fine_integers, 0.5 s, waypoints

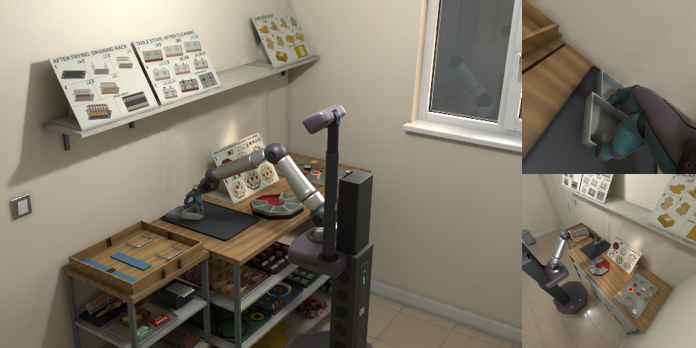R 722 116 67, 0 1 -100, 100 0 0, 75, tips 15 2 125, 23 93 126, 7 92 125, -10 40 61, -21 40 55. Base. Camera -1193 2254 1406, 54 -76 -37, -82 -58 0
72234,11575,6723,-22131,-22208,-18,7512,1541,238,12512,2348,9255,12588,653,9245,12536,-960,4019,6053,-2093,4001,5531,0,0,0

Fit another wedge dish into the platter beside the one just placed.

65271,826,9962,-24584,-19494,-30,6018,1544,2237,12412,2348,8154,12589,650,8064,12435,-956,4110,5693,-2132,4115,5157,11,1,0
